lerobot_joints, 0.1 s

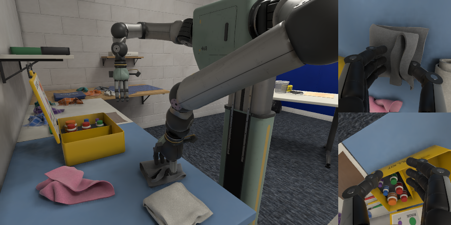R joints 116 74 -120 127 -82 3 71, 394 -367 216, 0 1 -100, 33 94 1, 45, tips 0 -32 145, 23 30 147, 0 30 147, -23 31 147. L joints 78 41 -116 114 -38 -9 58, 384 60 44, -5 -44 -90, 9 89 -44, 30, tips 0 25 145, 23 -23 146, 0 -23 147, -23 -23 147. Torso joints 771. Base. Camera 676 580 412, -49 -83 -28, -86 51 1
{"right_j1.pos": 115.9, "right_j2.pos": 73.9, "right_j3.pos": -119.8, "right_j4.pos": 126.8, "right_j5.pos": -81.5, "right_j6.pos": 2.8, "right_j7.pos": 70.7, "right_grip.pos": 35, "right_thumb_x.pos": 0.0, "right_thumb_y.pos": -32.2, "right_thumb_z.pos": 144.8, "right_index_x.pos": 23.0, "right_index_y.pos": 30.5, "right_index_z.pos": 146.7, "right_middle_x.pos": 0.0, "right_middle_y.pos": 30.1, "right_middle_z.pos": 146.8, "right_ring_x.pos": -23.0, "right_ring_y.pos": 30.5, "right_ring_z.pos": 147.0, "left_j1.pos": 77.6, "left_j2.pos": 41.1, "left_j3.pos": -115.6, "left_j4.pos": 114.5, "left_j5.pos": -38.4, "left_j6.pos": -9.0, "left_j7.pos": 57.7, "left_grip.pos": 24, "left_thumb_x.pos": 0.0, "left_thumb_y.pos": 24.8, "left_thumb_z.pos": 145.1, "left_index_x.pos": 23.0, "left_index_y.pos": -22.8, "left_index_z.pos": 146.5, "left_middle_x.pos": 0.0, "left_middle_y.pos": -23.3, "left_middle_z.pos": 146.5, "left_ring_x.pos": -23.0, "left_ring_y.pos": -23.4, "left_ring_z.pos": 146.7, "t1.pos": 771.4, "forward.pos": 0.0, "left.pos": 0.0, "turn_left.pos": 0.0}

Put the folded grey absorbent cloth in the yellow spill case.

{"right_j1.pos": 116.0, "right_j2.pos": 73.9, "right_j3.pos": -119.8, "right_j4.pos": 126.8, "right_j5.pos": -81.6, "right_j6.pos": 2.9, "right_j7.pos": 70.7, "right_grip.pos": 36, "right_thumb_x.pos": 0.0, "right_thumb_y.pos": -32.6, "right_thumb_z.pos": 145.1, "right_index_x.pos": 23.0, "right_index_y.pos": 30.4, "right_index_z.pos": 146.7, "right_middle_x.pos": 0.0, "right_middle_y.pos": 31.0, "right_middle_z.pos": 146.5, "right_ring_x.pos": -23.0, "right_ring_y.pos": 30.0, "right_ring_z.pos": 147.0, "left_j1.pos": 81.2, "left_j2.pos": 36.9, "left_j3.pos": -117.1, "left_j4.pos": 115.2, "left_j5.pos": -45.1, "left_j6.pos": -12.2, "left_j7.pos": 64.5, "left_grip.pos": 24, "left_thumb_x.pos": 0.0, "left_thumb_y.pos": 25.0, "left_thumb_z.pos": 145.6, "left_index_x.pos": 23.0, "left_index_y.pos": -23.6, "left_index_z.pos": 147.0, "left_middle_x.pos": 0.0, "left_middle_y.pos": -23.6, "left_middle_z.pos": 146.6, "left_ring_x.pos": -23.0, "left_ring_y.pos": -23.5, "left_ring_z.pos": 146.6, "t1.pos": 770.7, "forward.pos": -0.1, "left.pos": -0.1, "turn_left.pos": 0.0}
